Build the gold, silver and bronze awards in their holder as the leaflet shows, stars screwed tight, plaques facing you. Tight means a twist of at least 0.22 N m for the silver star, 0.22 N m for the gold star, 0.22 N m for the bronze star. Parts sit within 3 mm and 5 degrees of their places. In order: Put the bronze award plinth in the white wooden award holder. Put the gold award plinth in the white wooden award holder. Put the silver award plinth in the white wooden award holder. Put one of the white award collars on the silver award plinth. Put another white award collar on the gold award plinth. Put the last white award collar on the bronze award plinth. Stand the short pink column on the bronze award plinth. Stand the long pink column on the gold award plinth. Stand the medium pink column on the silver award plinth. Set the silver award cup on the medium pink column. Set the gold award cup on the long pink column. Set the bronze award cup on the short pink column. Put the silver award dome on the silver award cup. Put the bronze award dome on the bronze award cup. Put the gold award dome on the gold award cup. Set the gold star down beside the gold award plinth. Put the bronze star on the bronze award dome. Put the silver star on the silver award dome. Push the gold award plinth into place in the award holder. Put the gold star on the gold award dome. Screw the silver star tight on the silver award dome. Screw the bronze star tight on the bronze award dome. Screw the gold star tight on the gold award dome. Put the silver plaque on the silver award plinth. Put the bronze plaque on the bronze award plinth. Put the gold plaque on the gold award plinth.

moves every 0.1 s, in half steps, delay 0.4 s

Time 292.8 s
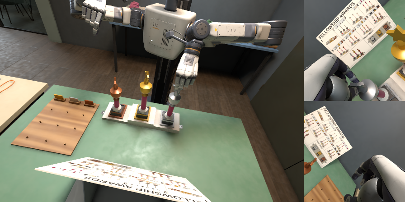C544 R449561409479591465516468407021t515521624i515573626m506543574r490540566l479539559e402565497 L539593370501600500538499592000t510461623i517446624m507457568r491460560l479460554e630543408

L499476499501532501500t500503500i500496500e496520490
L501470499501480501500t502507500i499493500m500500502r500500502l500500502
L500476500501434501500t504508500i499491500m500501503r500499503l500500503
L500490503503408500500t504505501i499494501m500501503r499499503l500500503
L499500501500394500500t503502501m499500502r499499503e479462495
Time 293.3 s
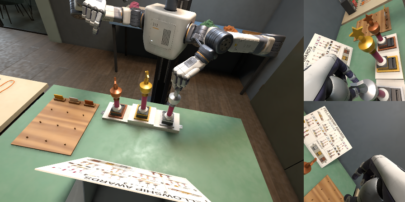C544 R449561409479591465516468407021t515521624i515573626m506543574r490540566l479539559e402565497 L539592370501600499594500534000t510464623i516444625m507457568r491460560l479460554e637554409

L499502499500388500500m499500502r500500502l500500502
L499500499500384500500r500500502
L497500500500378500500m500499502e415428471
L497500500500376497500r500501501e395418473
L499500499500374497500l501501501e382420477
